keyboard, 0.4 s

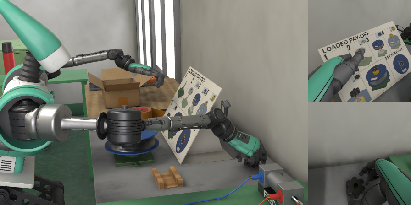R 307 600 1374, 19 90 40, 92 -2 -40, 43, tips 15 7 125, 15 86 126, 6 44 74, -10 40 65, -21 39 59. L -34 434 1738, 23 87 -44, -96 27 5, 0, tips 64 -96 80, 23 -80 105, 5 -84 111, -14 -78 106, -32 -69 91. Base. Camera 629, -1 27 96, 100 4 0

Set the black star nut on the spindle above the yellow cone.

R> w1 x3 thumb 0 4 0 index 0 -5 0
